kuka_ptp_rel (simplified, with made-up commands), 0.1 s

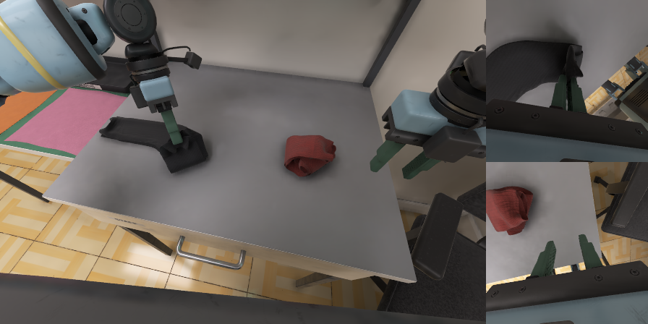R joints 144 54 -94 124 105 -93 81, 431 -223 233, 0 0 -100, -19 -98 0, 40. L joints 124 38 -82 91 111 -100 -5, 507 173 185, -35 -19 -92, -80 -46 40, 5. Torso joints 255. Base. Head 5 55. Camera 231 6 503, 57 5 -82, 9 -100 0

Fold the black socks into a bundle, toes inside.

L: PTP_REL {A1 -1.12, A2 -0.90, A3 0.12, A4 -4.14, A5 1.27, A6 -1.27, A7 -2.81}
L: GRIP(2.0)
